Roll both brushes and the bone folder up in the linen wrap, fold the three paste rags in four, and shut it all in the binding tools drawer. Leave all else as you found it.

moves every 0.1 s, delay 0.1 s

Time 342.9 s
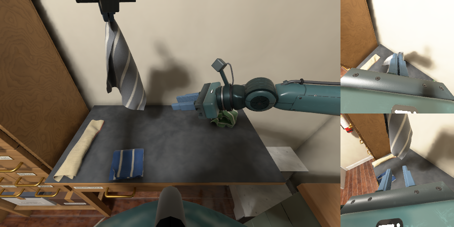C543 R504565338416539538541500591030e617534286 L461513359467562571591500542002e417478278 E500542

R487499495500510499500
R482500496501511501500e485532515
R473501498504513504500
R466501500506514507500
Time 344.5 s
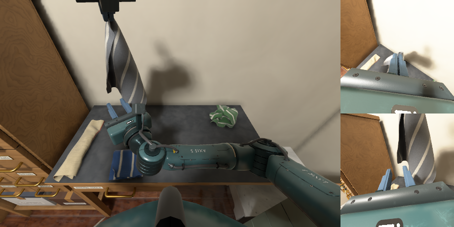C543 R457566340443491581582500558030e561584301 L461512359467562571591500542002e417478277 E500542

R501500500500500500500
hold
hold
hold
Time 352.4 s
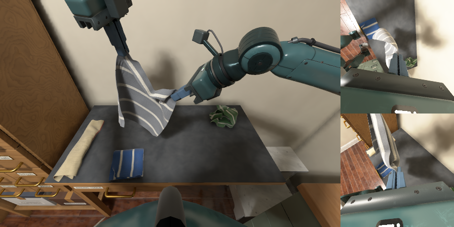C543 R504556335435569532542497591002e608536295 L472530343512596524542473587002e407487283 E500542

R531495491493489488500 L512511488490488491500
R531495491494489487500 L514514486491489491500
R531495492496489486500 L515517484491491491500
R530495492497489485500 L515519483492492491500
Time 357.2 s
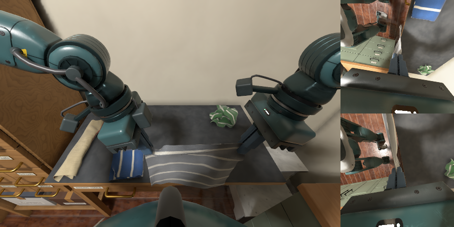C543 R541572299472596500500500600002e625534274 L488571299531595500500500600002e403490283 E500542

R501525497 L500524497e509500508
R500525496 L500525496500501500500e511500509
R500524496 L500524496e512500509
R500524497 L499524497
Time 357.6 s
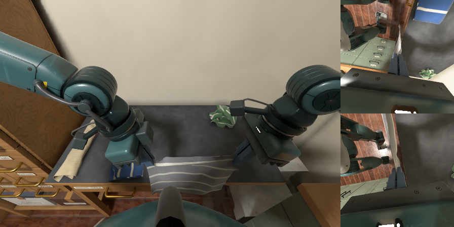C543 R541582298472596500500500600002e626538273 L488582298531595500500500600002e407491287 E500542

R500523502 L499522501
R500521506 L500520506e506510513
R501519508 L500520509e501517515
R500519509 L500519509e498521516
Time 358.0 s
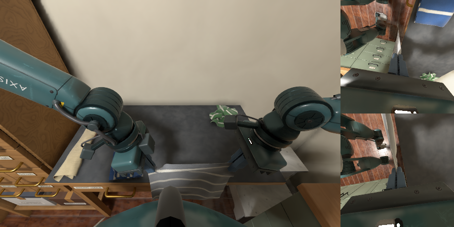C543 R541591299472596500500500600002e626542272 L488591299531595500500500600002e411493291 E500542

R500519509 L500519509e496523515
R500519509 L500519509e496524514
R501519508 L499519508e495524512
R500519509 L499518509e494525511
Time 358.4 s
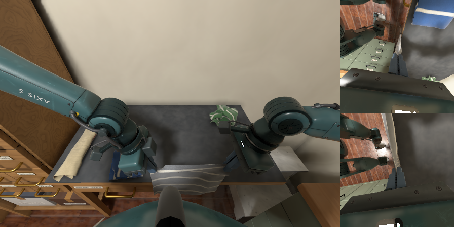C543 R541599303472596500500500600002e625545273 L488599303531595500500500600002e410502298 E500542

R500517513 L500517513e493527510
R500515517 L500515517e494529509
R500514518 L500514519e493526507
R500514518 L500514519
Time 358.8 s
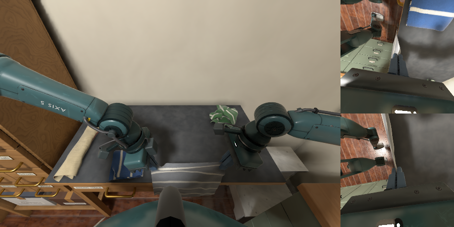C543 R541606309472596500500500600002e623548276 L487606308531595500500500600002e407514302 E500542

R500514518 L500514519
R500514519 L500514518
R500514519 L499514518
R500513519 L499513519
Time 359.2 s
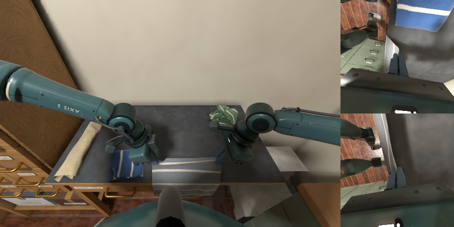C543 R541612317472596500500500600002e621550279 L488612316531595500500500600002e407521305 E500542

R500510519 L500510520
R500506520 L500507520
R500504521 L500505521
R500504521 L500504521
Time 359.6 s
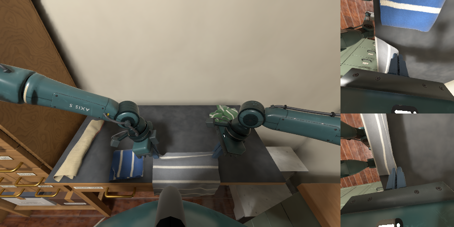C543 R541616325472596500500500600002e618552283 L487616325531595500500500600002e408525306 E500542

R500504521 L500504521
R500504520e491498511 L500504521
R500505520e490500511 L499505521
R500504520e491500510 L499505520
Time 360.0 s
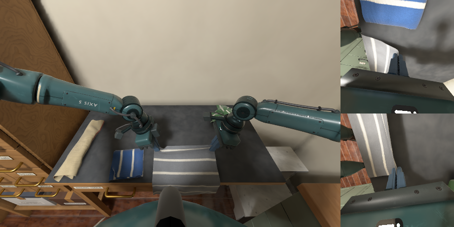C543 R541618334472596500500500600002e614553287 L487618334531595500500500600002e410529308 E500542

R500503517e492502508 L500503517
R500501514 L500501514
R500501512 L500501513
R500501513 L500501513
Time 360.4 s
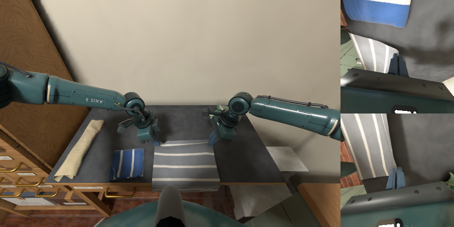C543 R541619340472596500501500600002e611553291 L487619340531595500500500600002e412532309 E500542

R500501513 L500501513
R500501512 L500501512
R500501512 L499501512
R500501511 L500500512
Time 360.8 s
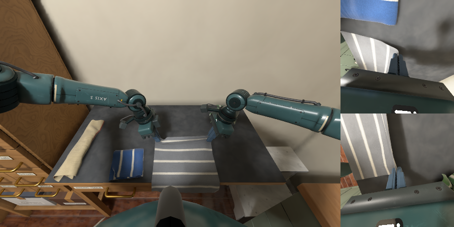C543 R541619346472596501501500600002e608554293 L487619346531595500500500600002e413534310 E500542

R500501507 L500500508
hold
hold
hold
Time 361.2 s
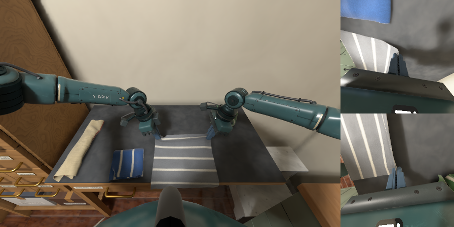C543 R541619348472596501500499600002e607554295 L488619348531595500500500600002e414535310 E500542

hold
hold
hold
hold
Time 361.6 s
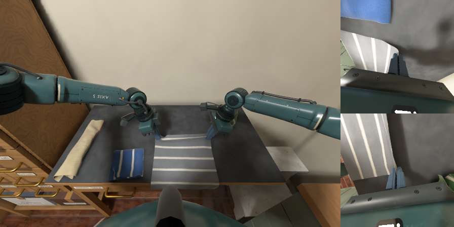C543 R541619348472596501501499600002e607554294 L487619348531595500500500600002e414535310 E500542

hold
hold
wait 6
R500500501 L500500501
R500500503 L500500502 B498500500
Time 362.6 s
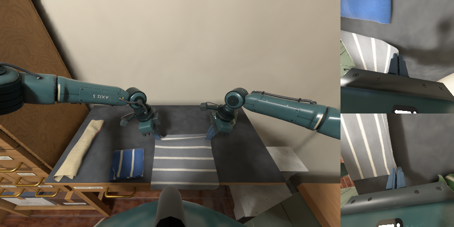C543 R541619348472596501501499600002e607554294 L487619348531595500500500600002e414535310 E500542

R500500505 L500501505 B495500500
R500500507 L500500507 B493500500
R500499509 L500500509 B491500500
R500500511 L500500511 B489500500
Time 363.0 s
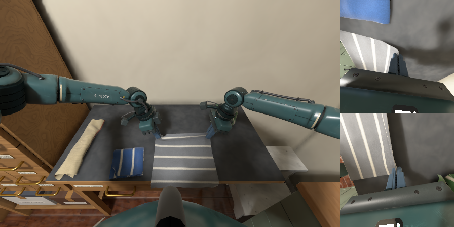C543 R541619350472596501501499600002e606555295 L487619350531595500500500600002e415536311 E500542

R500500513 L500500513 B486500500
R500500514 L500499514 B485500500
R500500515 L500500515 B485500500
R500500516 L500500516 B484500500
